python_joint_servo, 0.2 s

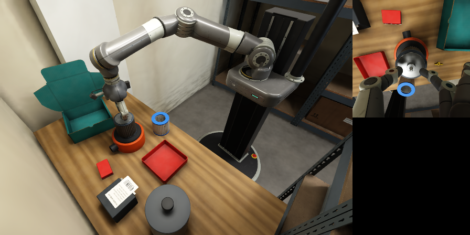R joints 57 71 73 68 144 -99 -44, 687 -280 228, 0 0 -100, -15 -99 0, 42, tips 0 -34 176, 30 125 157, 0 31 178, -30 124 157. Torso joints 839. Base. Camera 885 342 811, -46 -52 -72, -76 65 1
arm.servo_j([0.993, 1.240, 1.280, 1.184, 2.521, -1.733, -0.769])
arm.gripper.move(0.042)
arm.move_thumb(0.000, -0.034, 0.176)
arm.move_index(0.030, 0.125, 0.157)
arm.move_middle(0.000, 0.031, 0.178)
arm.move_ring(-0.030, 0.124, 0.157)
torso.move(0.839)
base.move(0.000, 0.000, 0.000)

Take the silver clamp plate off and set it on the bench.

arm.servo_j([1.003, 1.271, 1.294, 1.196, 2.486, -1.720, -0.765])
arm.gripper.move(0.033)
arm.move_thumb(0.000, -0.030, 0.175)
arm.move_index(0.030, 0.124, 0.158)
arm.move_middle(0.000, 0.027, 0.177)
arm.move_ring(-0.030, 0.122, 0.159)
